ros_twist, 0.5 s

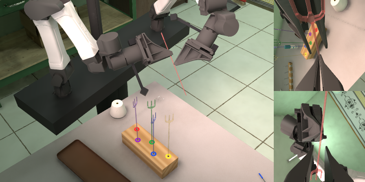R 388 -68 245, 49 85 16, -54 45 -71, 22. L 420 -65 227, -8 -72 -69, -39 66 -64, 1. Camera 892 -798 874, -50 55 -67, 76 65 -3

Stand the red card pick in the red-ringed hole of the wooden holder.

right_twist: {linear: {x: 0.005, y: 0.006, z: 0.002}, angular: {x: 0.00, y: 0.00, z: -0.01}}
right_gripper: {position: 0.022}
left_twist: {linear: {x: 0.000, y: 0.000, z: 0.001}, angular: {x: 0.00, y: 0.00, z: 0.00}}
left_gripper: {position: 0.000}
